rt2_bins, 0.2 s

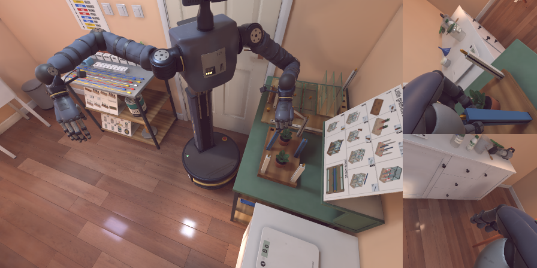R 161 -620 358, 0 0 -100, 100 0 0, 96, tips 15 -12 123, 21 106 124, 4 106 125, -13 107 122, -28 104 102. L 462 161 180, 26 3 -96, -66 74 -16, 5, tips 17 -32 124, 17 -59 126, 6 -45 63, -10 -43 56, -22 -41 51. Base. Camera 835 -378 913, -58 22 -79, 44 89 -8

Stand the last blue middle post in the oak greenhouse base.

0 128 128 128 128 128 128 0 128 128 128 128 128 128 128 128 128 128 128 128 128 128 128 127 119 127 142 128 128 255 128 128 128 128 128 128 128 128 128 128 128 128 128 128 128 128 128 128
